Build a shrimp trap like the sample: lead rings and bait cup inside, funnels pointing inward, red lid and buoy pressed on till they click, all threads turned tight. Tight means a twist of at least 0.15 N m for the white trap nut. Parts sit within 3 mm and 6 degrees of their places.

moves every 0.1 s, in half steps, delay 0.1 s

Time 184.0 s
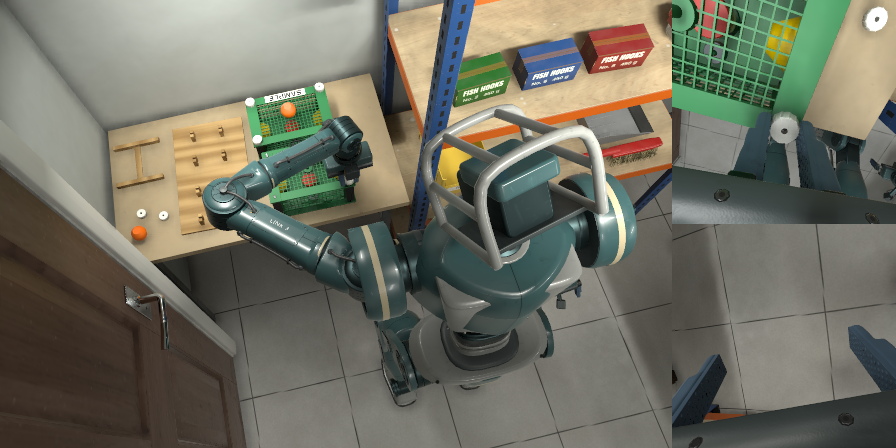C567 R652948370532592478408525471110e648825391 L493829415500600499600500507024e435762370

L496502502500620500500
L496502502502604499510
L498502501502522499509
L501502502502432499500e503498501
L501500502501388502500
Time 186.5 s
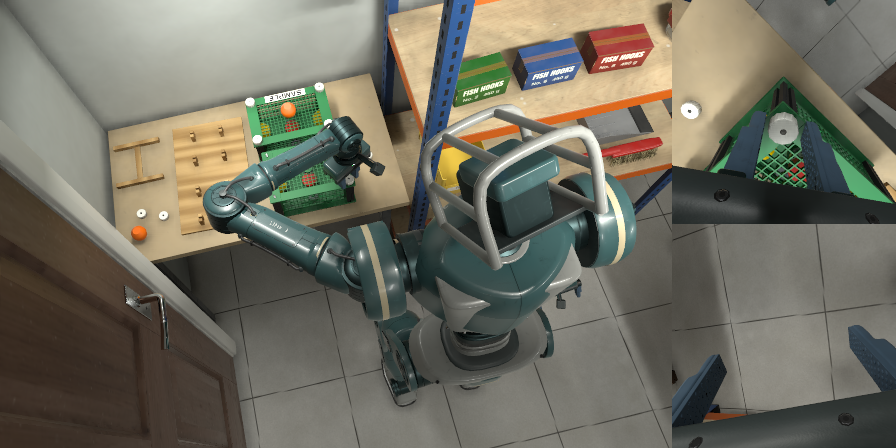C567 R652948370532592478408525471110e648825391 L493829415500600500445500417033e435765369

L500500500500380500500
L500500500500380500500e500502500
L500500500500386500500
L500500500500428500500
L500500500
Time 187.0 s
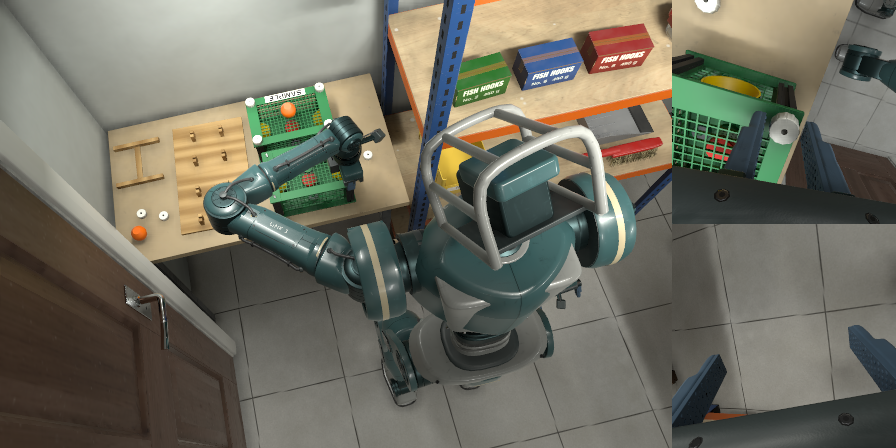C567 R652948370532592478408525471110e648825391 L493829415500600499538499407033e435766369

hold
L500500500502500499500
hold
L500500500500500500500
L500500500500508500488
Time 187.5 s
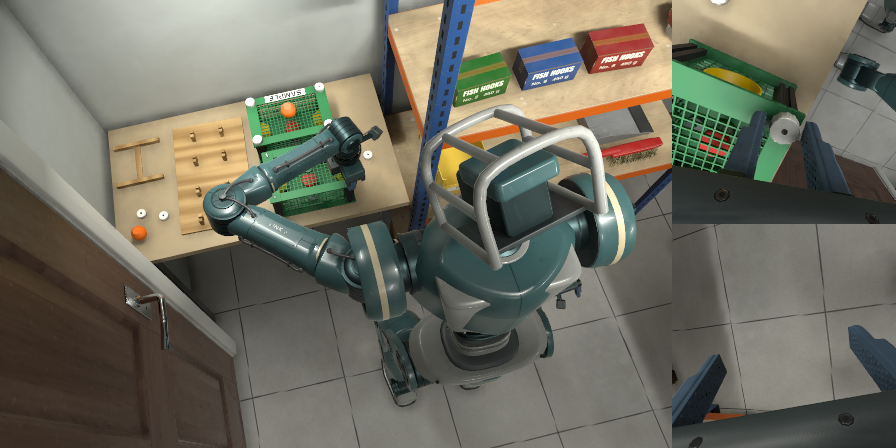C567 R652948370532592478408525471110e648825391 L493829415500600500540500408033e435766369

L501500502500550500500
L501500502500594500500e502494504
L501500502500616500500
L500500500500620500500
L500500500500620500500e501492502
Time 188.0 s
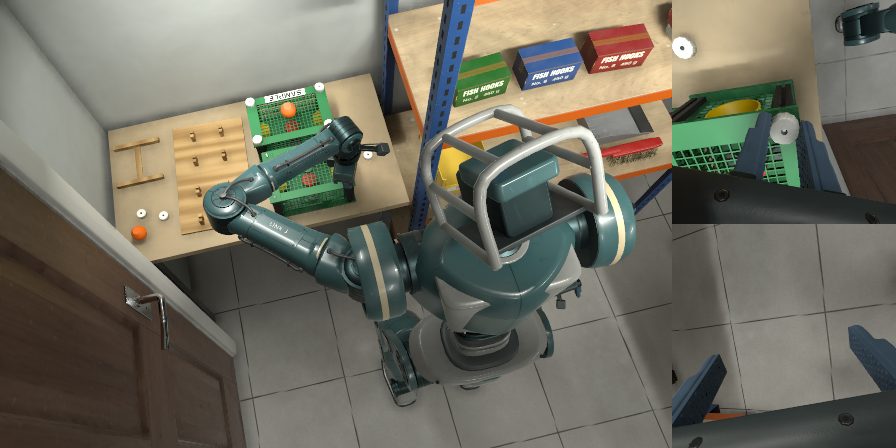C567 R652948370532592478408525471110e648825391 L493829415500600500462500408024e435766369

L500500500501622502500
L500500500501622502500
L500500500500620500500e501494502
L500500500500620500500
L499500498500620500500
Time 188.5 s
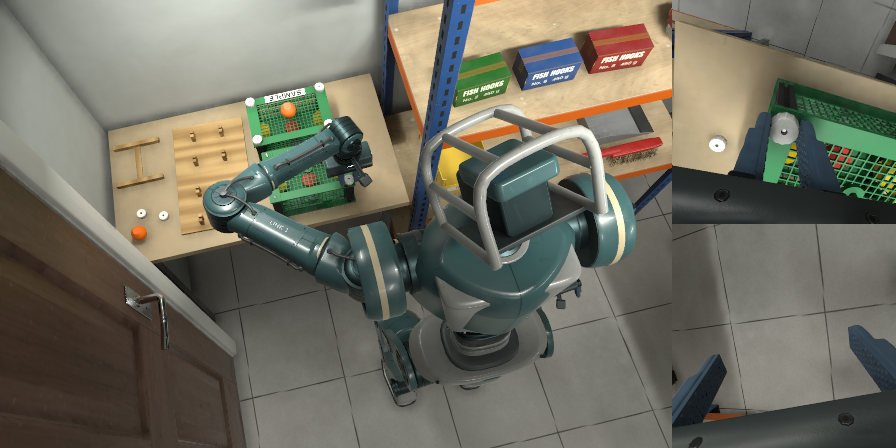C567 R652948370532592478408525471110e648825391 L493829416500600500400500494024e435764369

L499500498500620500500e500494500
L499500498501622502500
L498500501501622502500
L498500501499620503500
L498500501499620503500e499492503
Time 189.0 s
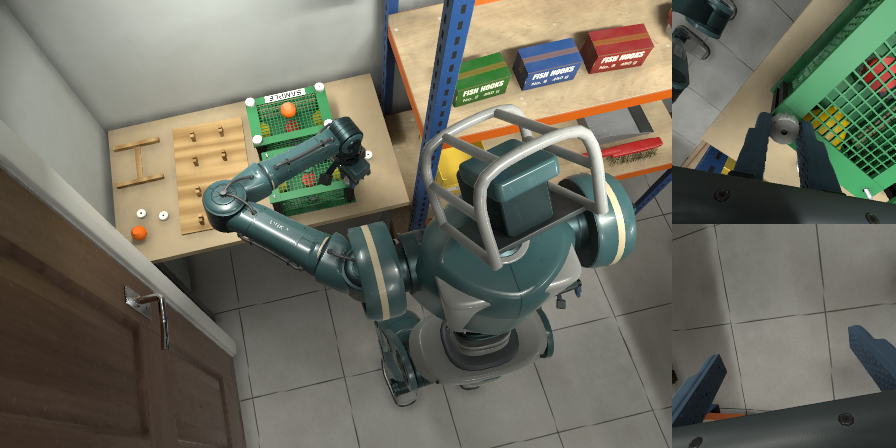C567 R652948370532592478408525471110e648825391 L493829415500600500451500587024e435763370

L498500501500620500500
L498500501500620500500
L496500502501620502500e500494500
L496500502501620502500
L496500502501620502500
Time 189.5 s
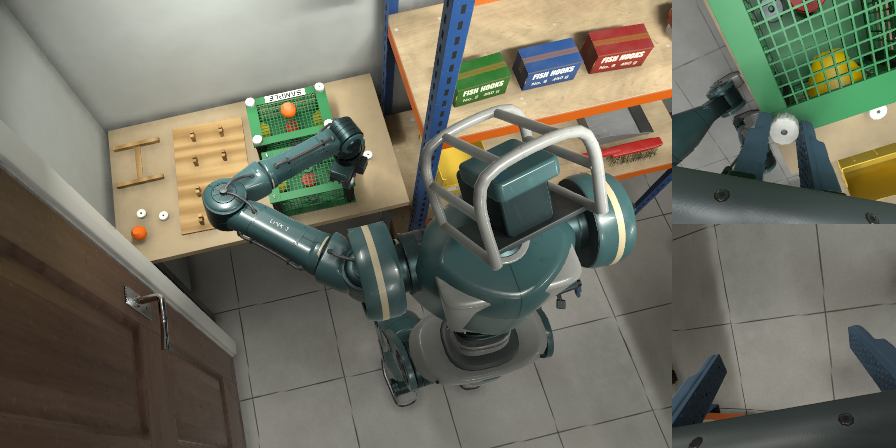C567 R652948370532592478408525471110e648825391 L493829415500600500557500582024e435762370

L499500503500620500500e502496499
L499500503500620500500
L499500503500620500500
L499500503503622501500e499494498
L499500503502620499500
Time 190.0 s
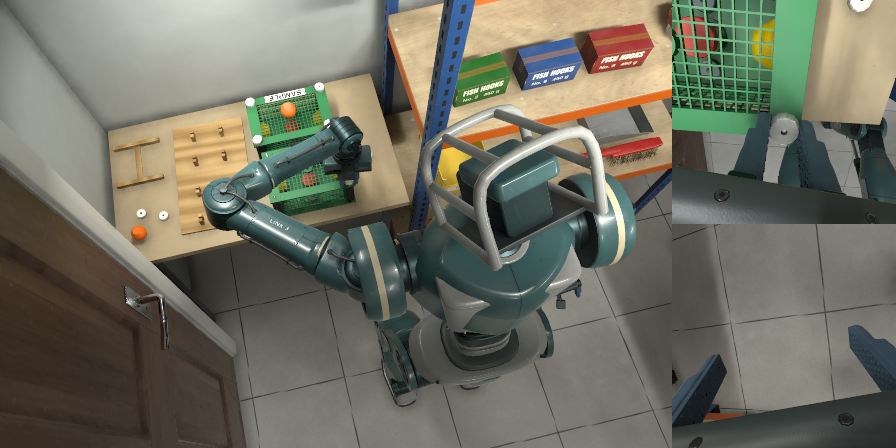C567 R652948370532592478408525471110e648825391 L493829415500600500599500485024e435761370

L499500503500604500509
L499500503500522500500
L500500500500432500500e500496500
L500500500500388500500
L500500500500380500500
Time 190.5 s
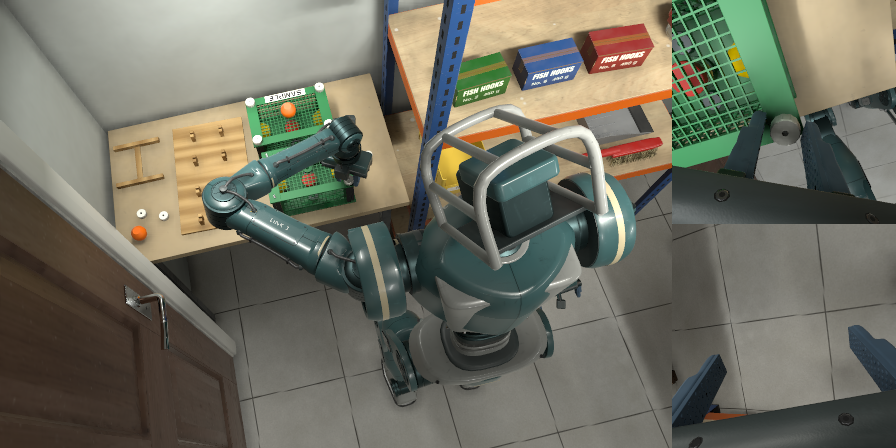C567 R652948370532592478408525471110e648825391 L493829415500600500599500488033e435761370

L500500500500380500500
L500500500500380500500e499498498
L500500500500380500500
L500500500500380500500
L500500500500380500500
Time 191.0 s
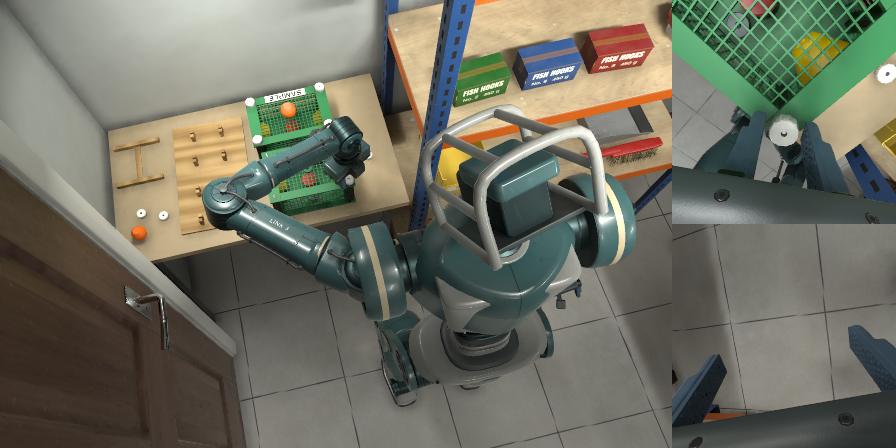C567 R652948370532592478408525471110e648825391 L493829415500600500554500584033e435762370

L500500500500380500500e500502500
L502500499500378500500
L502500499500380500500
L500500500500380500500e501502502
L500500500500380500500
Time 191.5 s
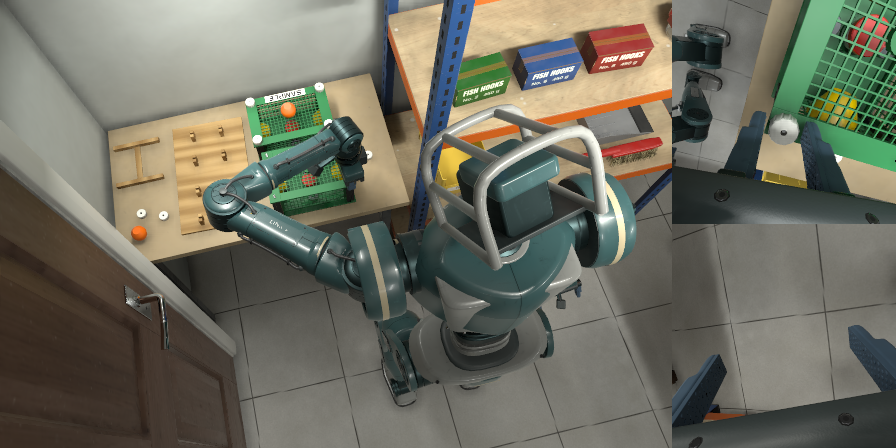C567 R652948370532592478408525471110e648825391 L493829415500600500448500585033e435763370

L500500500500380500500
L500500500499380498500
L500500500502380499500e499502498
L500500500500380500500
L500500500500380500500
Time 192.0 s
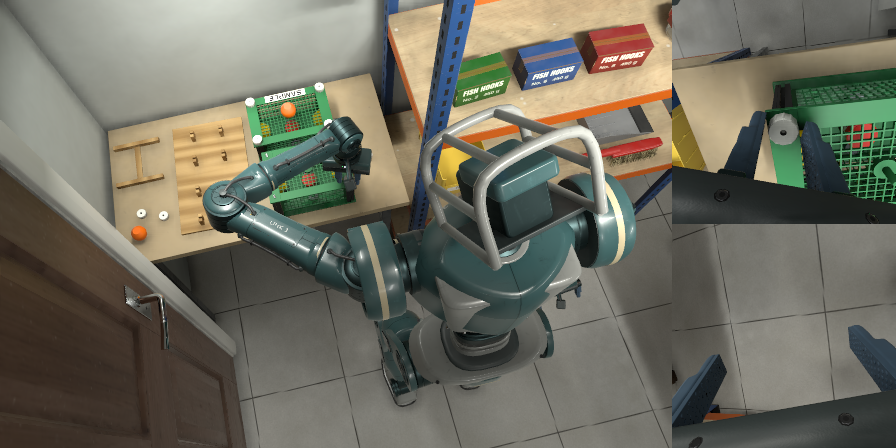C567 R652948370532592478408525471110e648825391 L493829415500600500400500491033e435764369

L500500500499378498500e500498500
L500500500500380500500
L500498500500380500500
L500500500500380500500
L500500500502380499500
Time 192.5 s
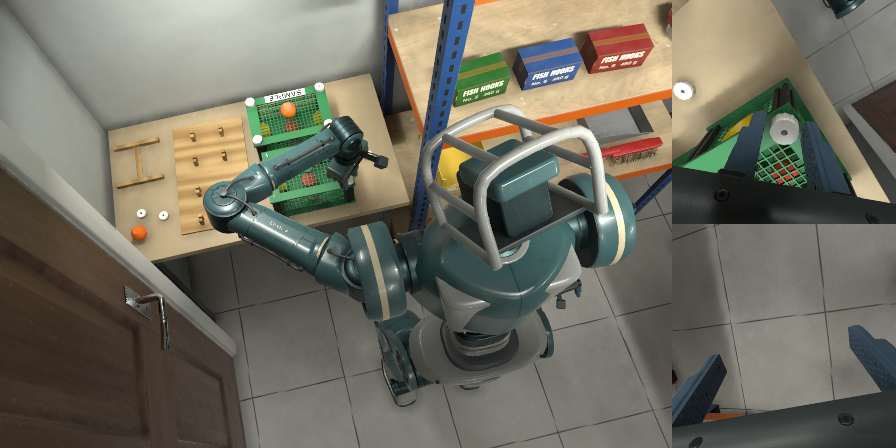C567 R652948370532592478408525471110e648825391 L493829415500600500455500411033e435765369

L500500500502380499500e498504496
L500500500500388500500
L500500500500428500500
hold
L500500500
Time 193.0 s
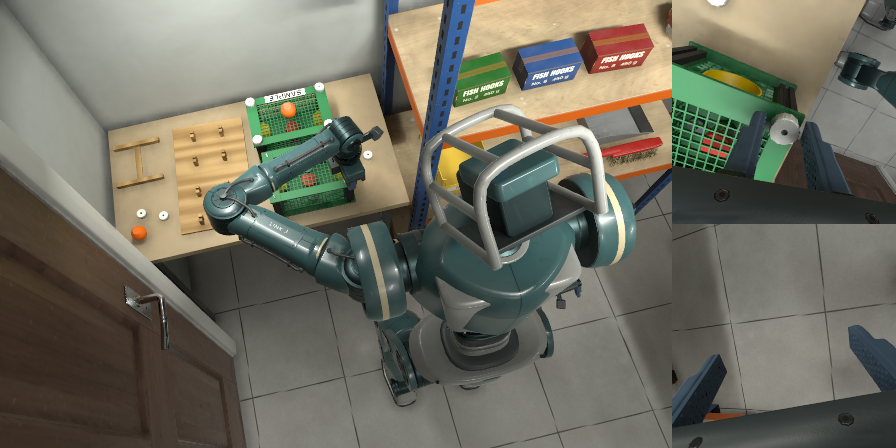C567 R652948370532592478408525471110e648825391 L493829415500600500540500408033e435766369

hold
L500500500500508500488
L500500500500550500500
L500500500500594500500e501490502
L500500500500616500500
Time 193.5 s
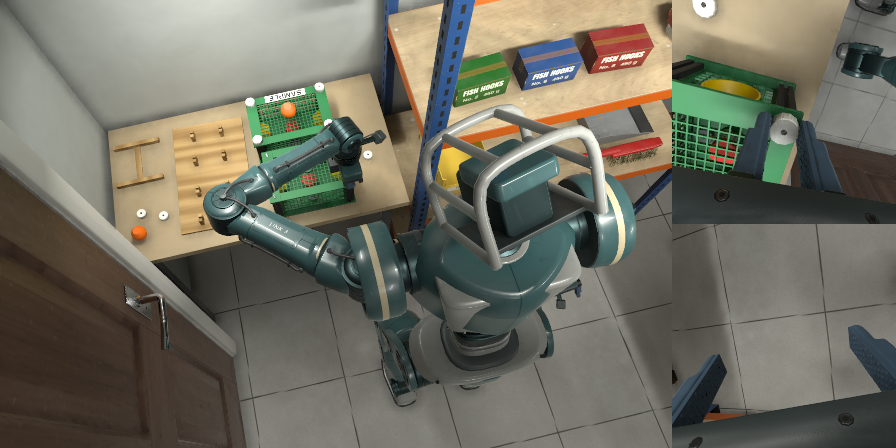C567 R652948370532592478408525471110e648825391 L493829415500600500505500400024e435765369

L500500500500620500500
L500500500500620500500
L500500500500620500500e502490504
L500500500501620502500
L500500500501620502500
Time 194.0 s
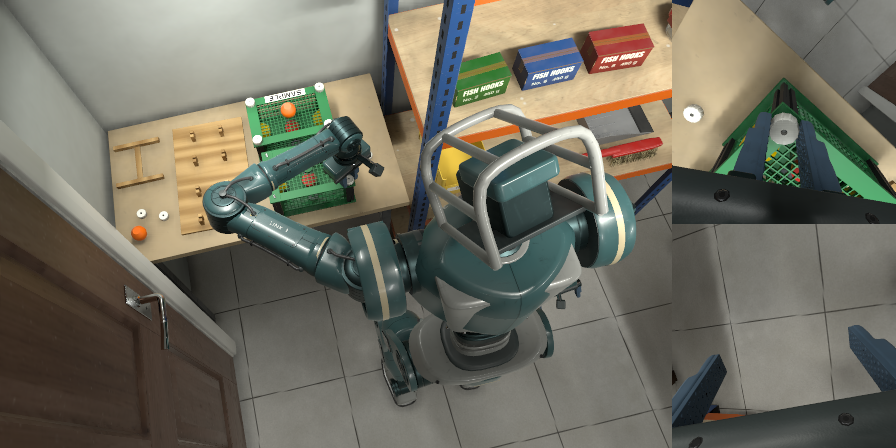C567 R652948370532592478408525471110e648825391 L493829415500600500413500452024e435764369

L500500500500620500500
L500500500498620501500e502496504
L500500500500620500500
L500500500500622500500
L500500500501620502500e502494504
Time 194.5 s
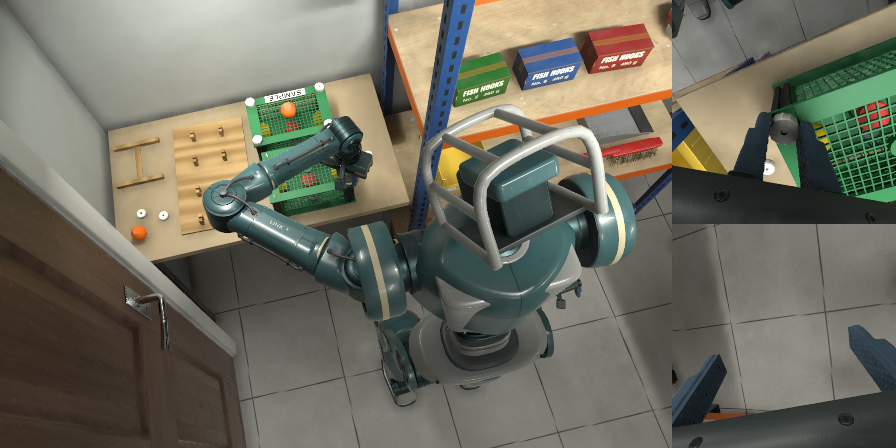C567 R652948370532592478408525471110e648825391 L493829415500600500418500558024e435764369

L498500501501620502500
L498500501500620500500
L498500501500620500500e498492501
L498500501500620500500
L498500501501622502500
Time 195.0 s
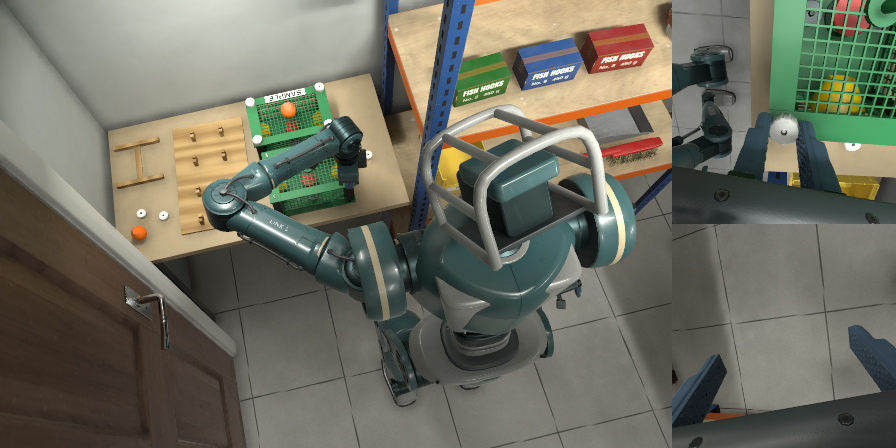C567 R652948370532592478408525471110e648825391 L493829415500600500516500599024e435762370

L498500501501622502500
L498500501500620500500e503492501
L498500501500620500500
L498500501500620500500
L498500501502620499500
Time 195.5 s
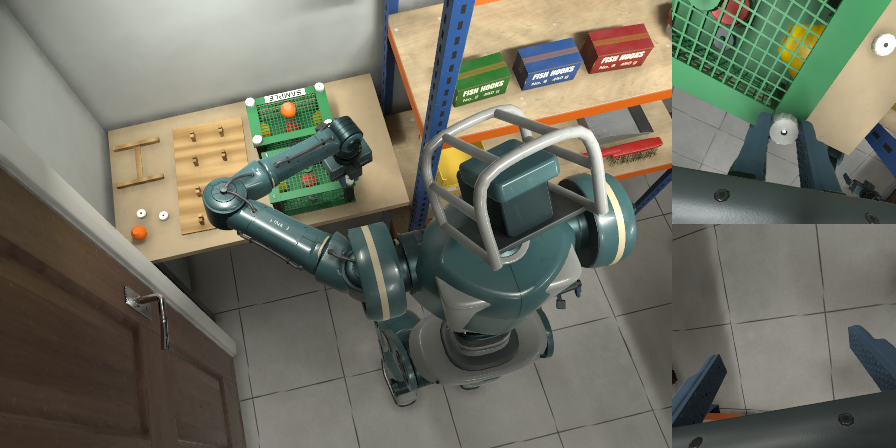C567 R652948370532592478408525471110e648825391 L493829415500600499596500529024e435761370

L498500501502620499500e503492501
L498500501501620502500
L498500501501604502510
L500500500500522500509
L500500500500432500500
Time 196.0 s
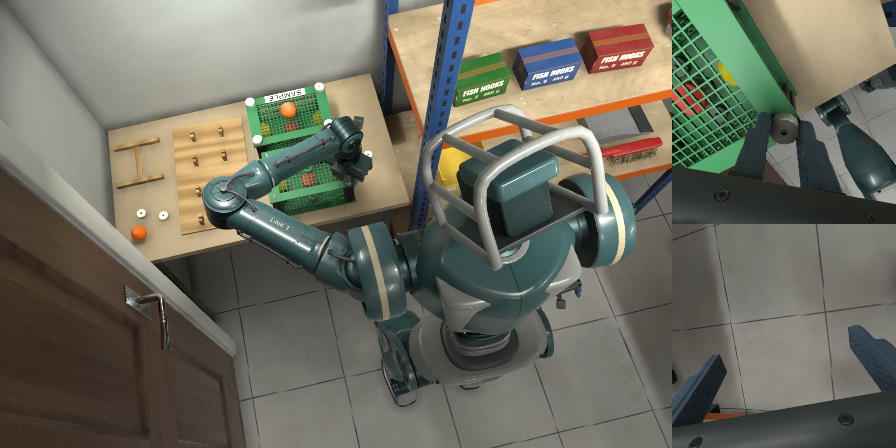C567 R652948370532592478408525471110e648825391 L493829415500600500587500450033e435761370

L500500500500388500500e500500500
L500500500500380500500
L500500500500380500500
L500502500500380500500e503502501
L500500500500380500500
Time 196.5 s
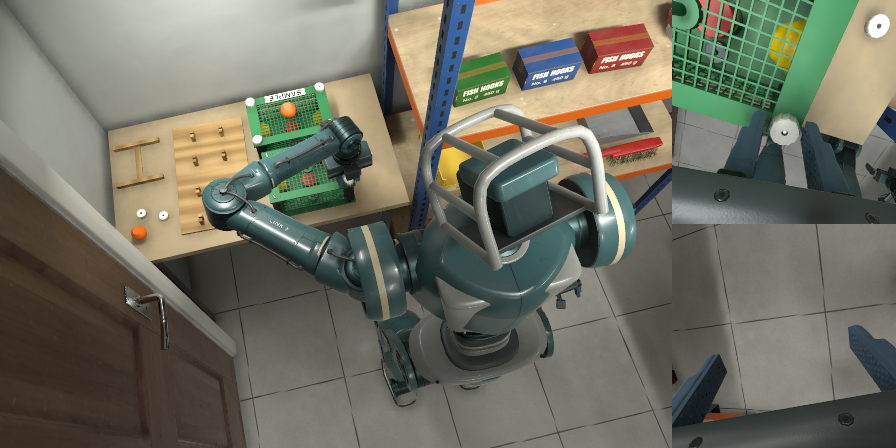C567 R652948370532592478408525471110e648825391 L493830415500600500585500553033e435762370

L500498500500380500500
L500500500500380500500
L500500500500380500500e501500502
L500500500500380500500
L502500499500380500500
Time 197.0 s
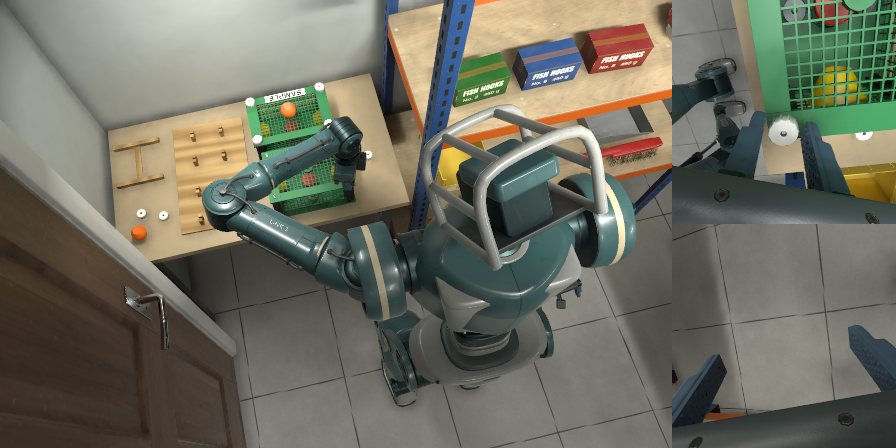C567 R652948370532592478408525471110e648825391 L493829415500600500490500599033e435762370

L500500500500380500500
L500500500500380500500e501500502
L500500500500380500500
L500500500500380500500
L500500500499380498500e500500500
